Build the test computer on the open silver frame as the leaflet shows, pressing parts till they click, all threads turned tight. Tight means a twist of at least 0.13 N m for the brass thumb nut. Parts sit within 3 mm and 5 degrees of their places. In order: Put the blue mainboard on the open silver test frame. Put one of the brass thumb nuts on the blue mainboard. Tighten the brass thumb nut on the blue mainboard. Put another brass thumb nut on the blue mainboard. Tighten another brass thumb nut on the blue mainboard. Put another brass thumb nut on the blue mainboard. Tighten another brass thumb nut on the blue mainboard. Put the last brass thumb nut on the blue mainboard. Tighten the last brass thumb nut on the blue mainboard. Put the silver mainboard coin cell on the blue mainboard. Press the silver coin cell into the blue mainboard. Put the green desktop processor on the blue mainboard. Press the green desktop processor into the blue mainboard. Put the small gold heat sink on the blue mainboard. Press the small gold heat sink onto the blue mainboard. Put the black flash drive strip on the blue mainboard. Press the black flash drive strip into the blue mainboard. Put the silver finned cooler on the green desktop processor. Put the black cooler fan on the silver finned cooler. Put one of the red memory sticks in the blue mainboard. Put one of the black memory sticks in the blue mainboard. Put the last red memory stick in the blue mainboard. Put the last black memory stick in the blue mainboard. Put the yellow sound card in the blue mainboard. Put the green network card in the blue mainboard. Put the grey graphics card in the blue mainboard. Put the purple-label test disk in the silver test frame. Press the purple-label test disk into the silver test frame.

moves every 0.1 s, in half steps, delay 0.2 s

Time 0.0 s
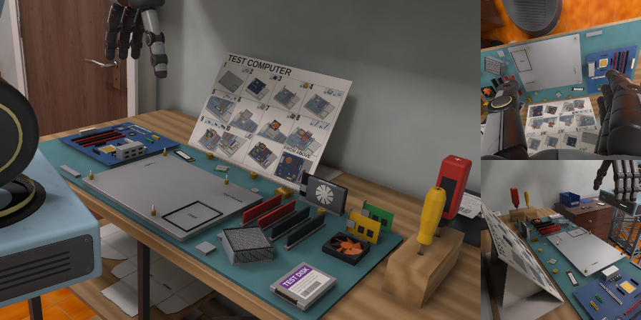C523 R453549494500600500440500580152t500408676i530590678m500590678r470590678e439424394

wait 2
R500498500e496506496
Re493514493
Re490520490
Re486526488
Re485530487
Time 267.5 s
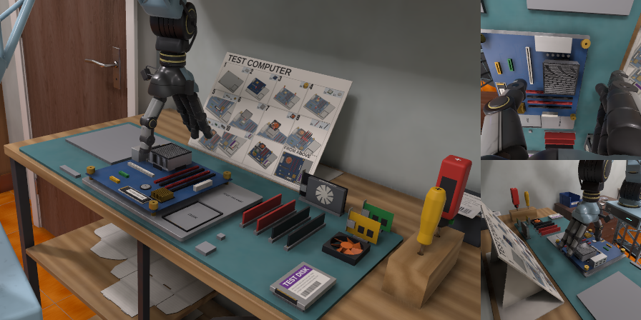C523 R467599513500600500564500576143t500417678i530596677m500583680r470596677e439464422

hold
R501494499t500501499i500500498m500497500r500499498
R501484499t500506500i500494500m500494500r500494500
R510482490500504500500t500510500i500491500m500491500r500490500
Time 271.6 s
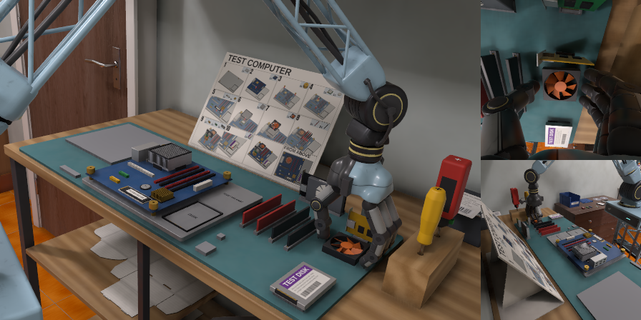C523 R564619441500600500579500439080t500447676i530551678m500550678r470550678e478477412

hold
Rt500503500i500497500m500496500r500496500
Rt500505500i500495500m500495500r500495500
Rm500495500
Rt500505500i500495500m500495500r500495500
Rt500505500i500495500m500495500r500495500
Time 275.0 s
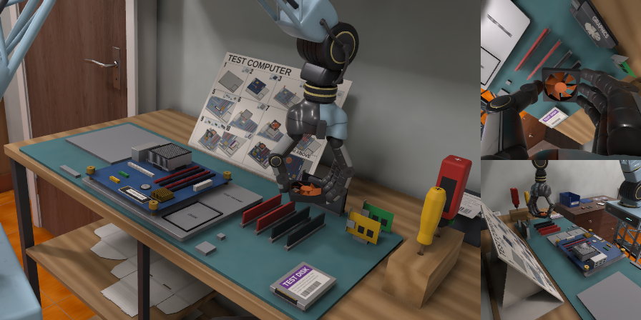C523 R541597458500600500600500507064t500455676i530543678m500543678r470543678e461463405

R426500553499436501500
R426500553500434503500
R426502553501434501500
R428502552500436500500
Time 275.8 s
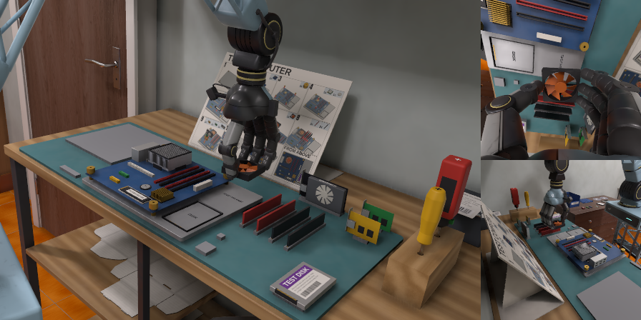C523 R510598481500600500548500588064t500455676i530543678m500543678r470543678e454461406

R426502553500436500500
R426502553501436501500
R428500552501434501500
R426500553500434500500
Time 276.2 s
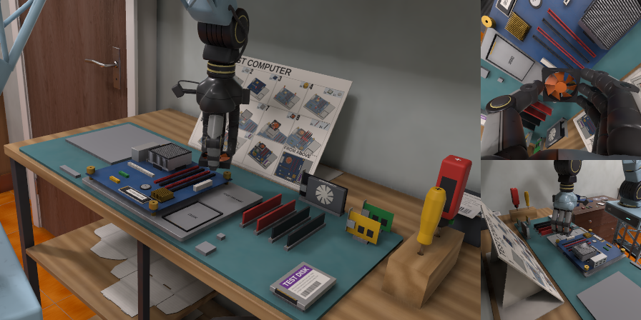C523 R494598493500600500500500600064t500455676i530543678m500543678r470543678e452461409

R429500553500436500500
R434502549501442501500
R442502541501450501500
R452500534501458501500
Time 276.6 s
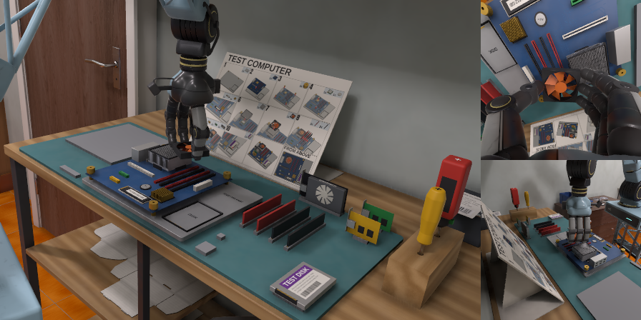C523 R478599504500600500453500588064t500455676i530543678m500543678r470543678e452463413

R465498525500470500500
R480500514500480500500
R490500507501490501500
hold
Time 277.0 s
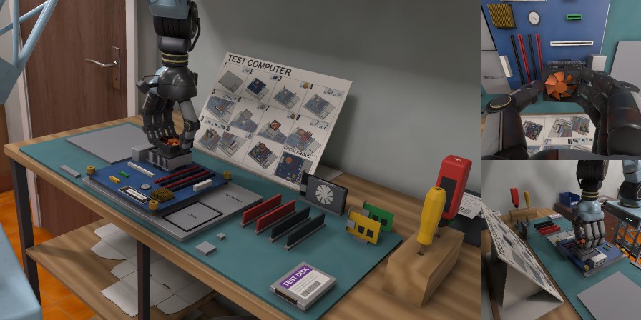C523 R468599512500600500427500569064t500455676i530543678m500543678r470543678e452465417

hold
R500500500500500500500
hold
R500502500
R500504500
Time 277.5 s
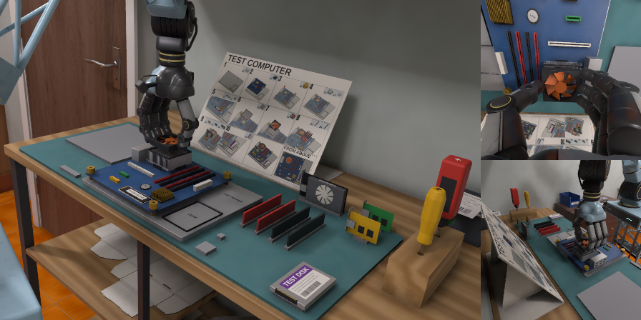C523 R466599513499600500424499565064t500455676i530543678m500543678r470543678e453465417

R500510503
R500516503
R500516500
R501510499
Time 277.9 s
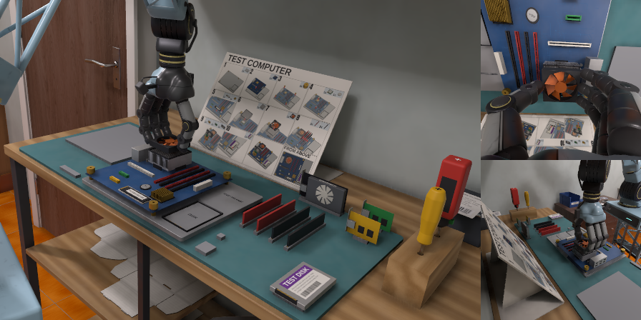C523 R466600513499600500424499565064t500455676i530543678m500543678r470543678e453466418

R501508499
R500510500
R500510500
R500514500
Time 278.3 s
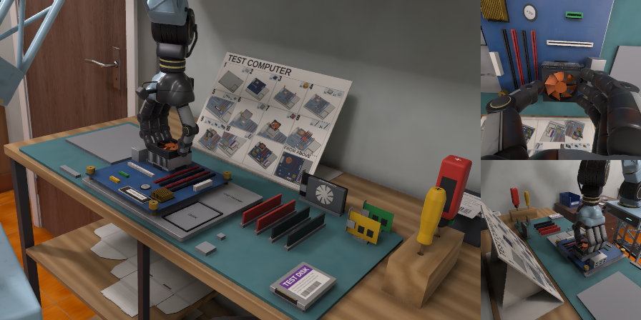C523 R466603513499600500424499565064t500455676i530543678m500543678r470543678e454467419

R500516500500498500500
R499518499
hold
hold
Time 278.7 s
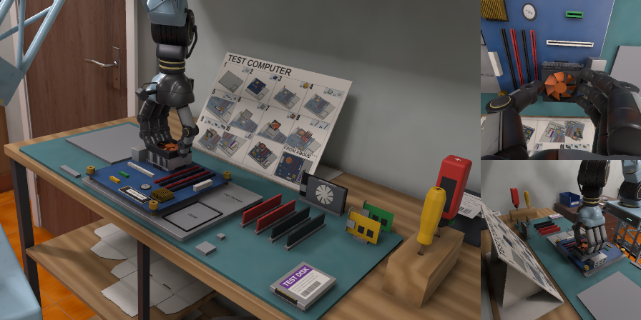C523 R466603513499600500424499565064t500455675i530542678m500542677r470542678e454467420

hold
R501516499
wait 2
R500512500
R500508500
R500506500
R500502500t500516497i500492499m500492499r500492499
Rt500505500i500497500m500497500r500497500
R501500499500500500500t500499500i500501500m500501500r500501500
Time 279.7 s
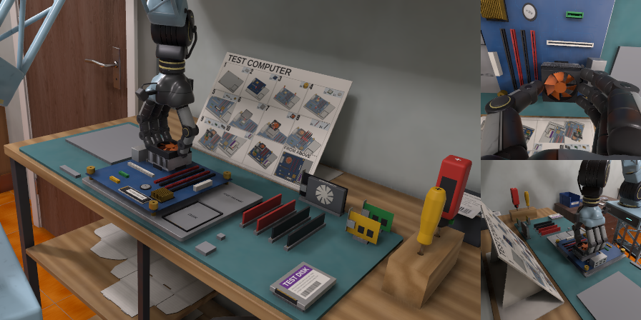C523 R466603513499600500424500565064t500455675i530542678m500542678r470542678e454467420

hold
Rt500499500i500501500m500501500r500501500
hold
R500502500t500497500i500503500m500503500r500503500
Rt500494500i500506500m500506500r500506500
Rt500494500i500506500m500506500r500506500
Rt500497500i500504500m500504500r500504500
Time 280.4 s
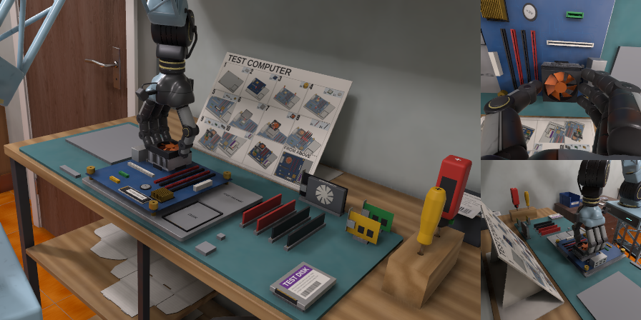C523 R466603513499600500424500565071t500452676i530546678m500545678r470545678e454467420

Ri500501500m500501500
R500498500
hold
hold
hold
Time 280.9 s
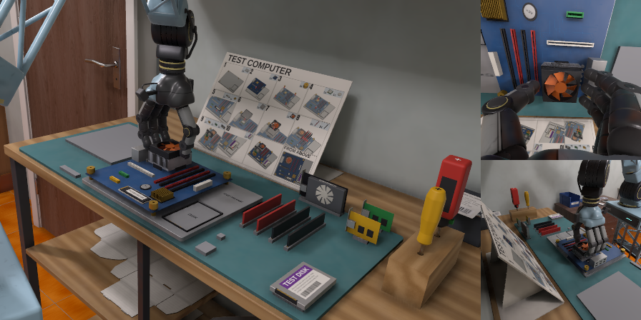C523 R466603513499600500424500565079t500448676i530550678m500550678r470550678e454467420

R500492500
R500484500
R499474499
R499470499499500499500
R500474500
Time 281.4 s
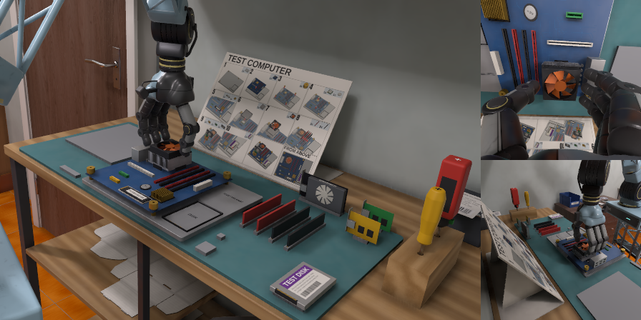C523 R466602513499600500424500565079t500448676i530550678m500550678r470550678e454467419

R500484500
hold
R500498500
hold
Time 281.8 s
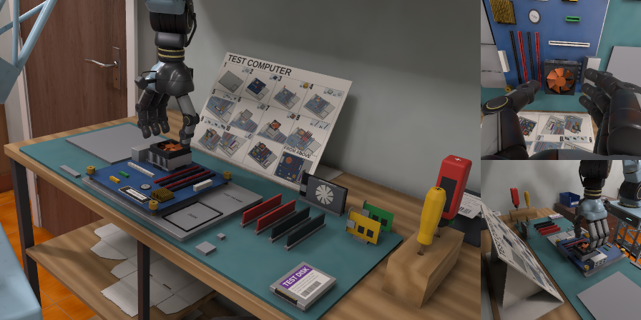C523 R466597513500600499424500565079t500448676i530550678m500550678r470550678e452465417

hold
Ri500501500
Rt500494502i500510501m500506502r500510501
Rt500481504i500532500m500519503r500532500
Rt500467502i500554492m500528502r500559489
Rt500469500i500556484m500529500r500552486
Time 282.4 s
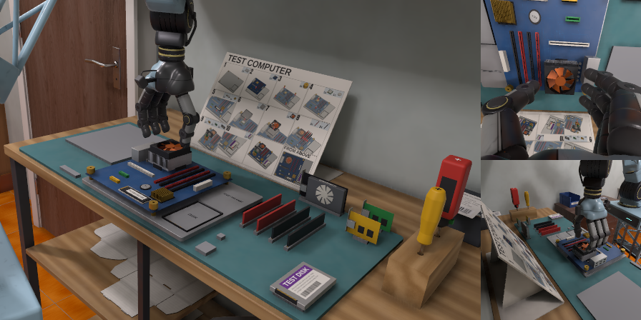C523 R466596513500600499424500565081t500447676i530552678m500551678r470552678e452465417

Rt500475496i500536485m500523497r500538483
R501498499501500499500t500488497i500518489r500521486
Rt500494498i500512490m500506498r500513490
R500500500
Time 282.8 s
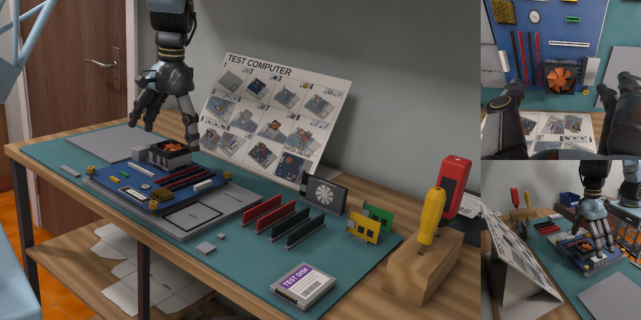C523 R466596513500600499424500565148t500413678i530612667m500584680r470611667e452465417

R500500500t500500499m500499500
R500490500t500505500m500495500
R503482497500498500500
R513484490500490500500t500505500m500496500
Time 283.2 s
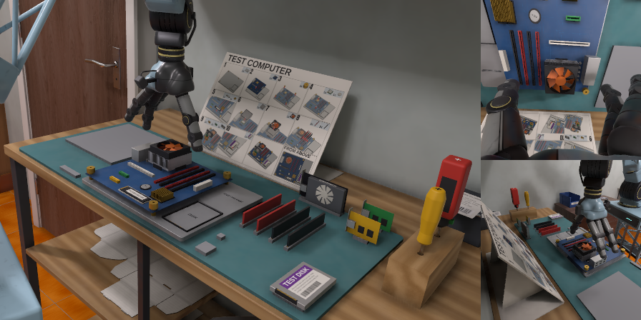C523 R466596513501600500424500565152t500408676i530624658m500590678r470624657e452465417

R526494481500480500500t500501501m500497501
R545504466500466500500t500508502i500496504m500487503r500497503
R562510452500452500500t500501500i500501500m500499500r500501500
R575514443500442500500t500504501i500499501m500494501r500499501
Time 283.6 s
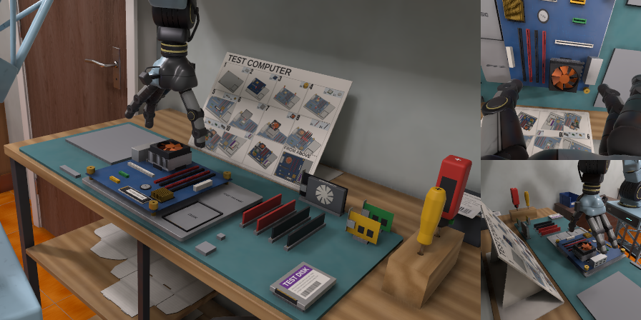C523 R469594511501600500419501558147t500414676i530624657m500584678r470624657e452464414

R582516436500436500500t500510502i500496503m500484502r500493505
R582518436500436500500t500498499i500501499m500502499r500501499
R584518437500436500500t500497498i500505496m500508498
R584518437500434500500i500508493m500513497
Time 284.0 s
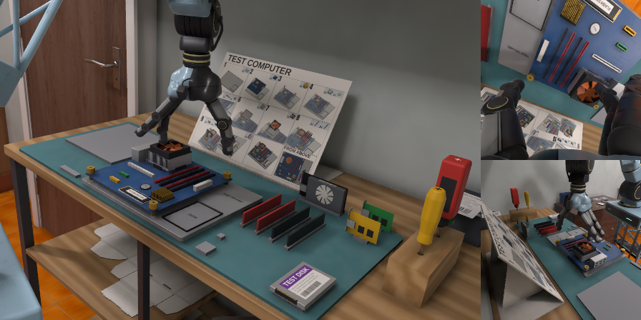C523 R484596499500600500402500520133t500418678i530621661m500574680r470622659e460463405

R582518436500434500500i500504496
R582518436499436499500
R581516440499438499500
R574514444500444500500
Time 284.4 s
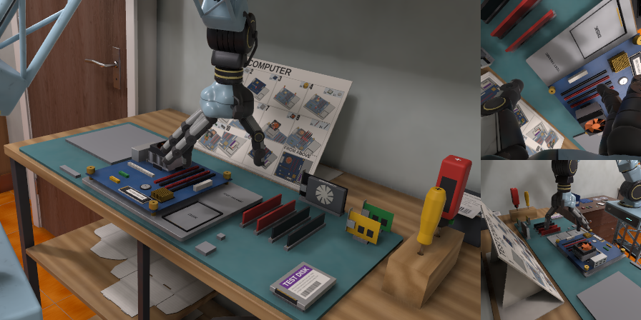C523 R502600486499600501404500471143t500416676i530625657m500581679r470625657e471465395

R565514449500450500500
R551514460499460499500
R536516474499472499500
R520518486500486500500
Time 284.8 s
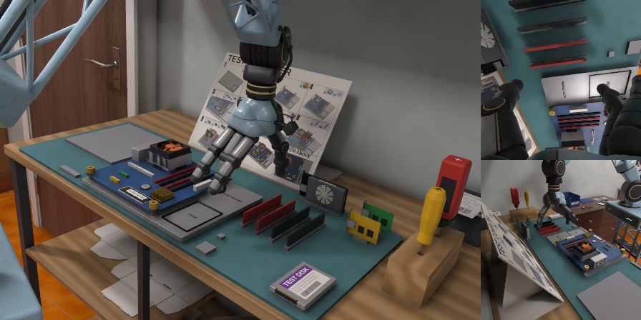C523 R518604473499600500426500433144t500415676i530625657m500582678r470625657e481469385

R507518493500494500500
R501512499
hold
hold
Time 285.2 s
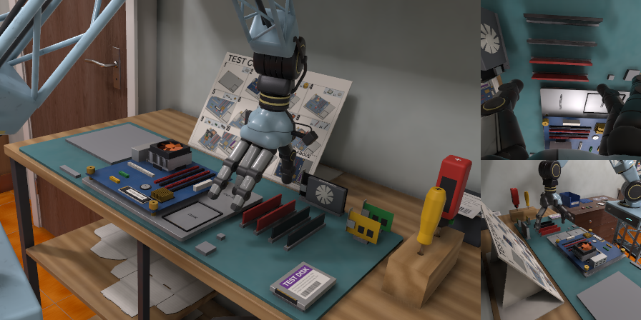C523 R523607469499600500436499423144t500415676i530625657m500582678r470625657e485471383

hold
R500508497
R500516497501502499500
R501524499
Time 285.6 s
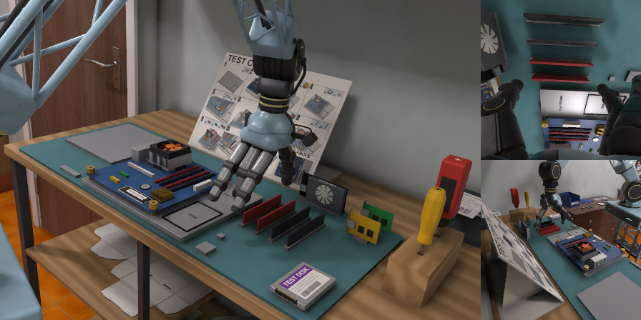C523 R523608469499600500436500423144t500415676i530625657m500582678r470625657e486472383

R500528500
R500524500
R500516500
hold
